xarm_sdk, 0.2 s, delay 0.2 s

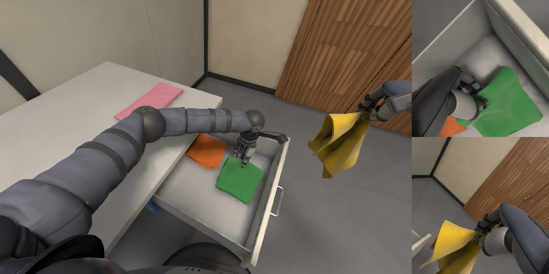R 501 -301 1003, 34 -1 -94, 94 -2 34, 0, tips 16 45 122, 21 60 126, 4 60 125, -13 53 121, -28 55 109. L 497 -60 696, -52 15 -84, -81 24 54, 4, tips 17 -42 122, 21 -61 126, 4 -59 125, -13 -55 122, -28 -56 109. Base. Head 12 50. Camera 126 16 1279, 63 13 -77, 21 -98 0
right.set_servo_cartesian([500.8, -300.5, 1003.2, 160.2, 0.0, 88.8])
right.set_gripper_position(2)
right.move_thumb(16.1, 44.7, 121.9)
right.move_index(20.9, 59.8, 126.2)
right.move_middle(4.0, 59.9, 125.0)
right.move_ring(-12.7, 52.7, 121.1)
right.move_little(-28.1, 54.7, 109.2)
left.set_servo_cartesian([496.9, -59.6, 695.8, 147.1, -0.1, -106.3])
left.set_gripper_position(32)
left.move_thumb(17.5, -41.7, 122.4)
left.move_index(20.8, -61.2, 125.5)
left.move_middle(3.9, -59.4, 124.9)
left.move_ring(-12.7, -54.9, 121.8)
left.move_little(-28.0, -55.7, 109.0)
base.move(0.0, 0.0, 0.0)
head.move(12.0, 49.9)

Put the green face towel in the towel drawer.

right.set_servo_cartesian([500.8, -300.4, 1003.3, 160.2, 0.0, 88.8])
right.move_thumb(18.8, 68.8, 109.1)
right.move_index(20.1, 40.5, 118.6)
right.move_middle(4.8, 51.4, 121.3)
right.move_little(-28.0, 54.7, 109.2)
left.set_servo_cartesian([514.3, -64.6, 682.6, 149.6, -0.1, -106.1])
left.set_gripper_position(0)
left.move_thumb(18.9, -66.7, 109.8)
left.move_index(20.0, -41.9, 117.9)
left.move_middle(4.4, -51.1, 121.3)
left.move_ring(-12.6, -54.2, 121.6)
base.move(0.2, 0.0, 0.0)
